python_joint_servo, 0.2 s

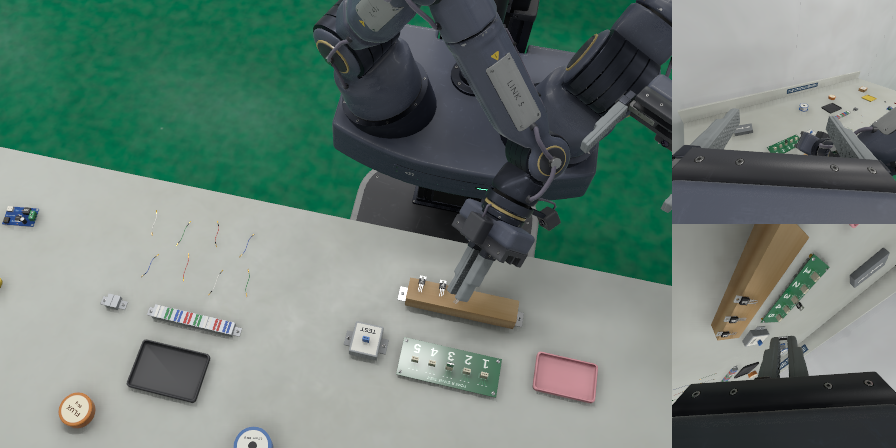R joints -60 47 -5 111 -77 60 -13, 427 41 97, 74 -28 -61, 61 66 44, 9. L joints -19 -46 -23 139 41 28 97, 324 205 319, 82 -55 -16, -56 -83 -4, 110. Torso joints 492. Camera 876 -5 1102, -45 -14 -88, -24 97 -3
right.servo_j([-1.046, 0.814, -0.080, 1.942, -1.352, 1.051, -0.229])
right.gripper.move(0.009)
left.servo_j([-0.334, -0.803, -0.406, 2.432, 0.714, 0.491, 1.692])
left.gripper.move(0.110)
torso.move(0.492)

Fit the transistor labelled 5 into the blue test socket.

right.servo_j([-0.959, 0.755, -0.081, 1.880, -1.191, 1.028, -0.107])
right.gripper.move(0.000)
left.servo_j([-0.334, -0.802, -0.408, 2.432, 0.713, 0.492, 1.692])
